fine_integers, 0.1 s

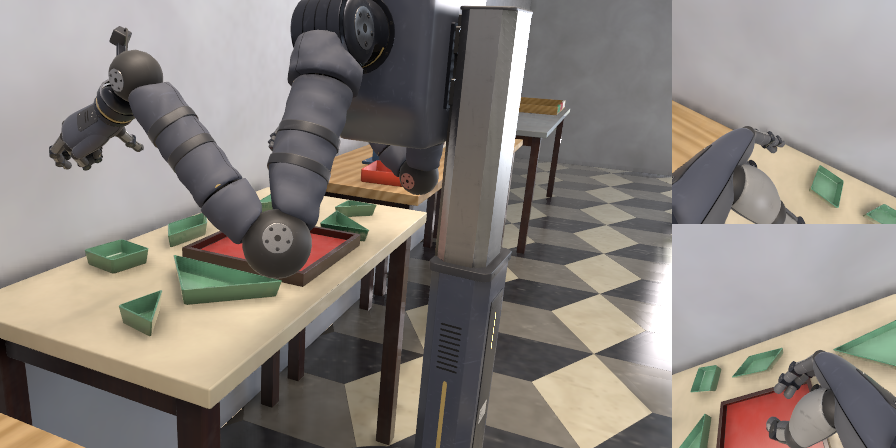R 452 -194 232, -4 82 -58, 88 -25 -41, 29, tips 15 23 125, 24 66 126, 6 68 126, -10 40 66, -21 39 60. L 437 356 289, 39 -64 -66, -74 -64 19, 96, tips 15 12 123, 23 -106 124, 6 -106 125, -10 -40 66, -21 -39 60. Base. Camera -399 1044 491, 46 -84 -29, -87 -49 4
45179,-19399,23180,-19161,-11661,-5540,2894,1499,2298,12453,2370,6566,12554,603,6816,12555,-973,4011,6623,-2143,3915,5983,43701,35585,28887,23011,-9395,8974,9600,1506,1228,12299,2326,-10552,12429,594,-10614,12531,-974,-4028,6627,-2144,-3915,5983,0,0,0

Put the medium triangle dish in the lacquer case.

44257,-19456,21581,-19743,-10043,-4512,2183,1499,2698,12453,2372,6398,12557,603,6416,12555,-976,4035,6626,-2095,3932,6033,43717,35566,28877,23009,-9403,8978,9600,1501,1195,12310,2262,-10563,12425,550,-10616,12531,-976,-4053,6640,-2096,-3932,6033,0,0,-6
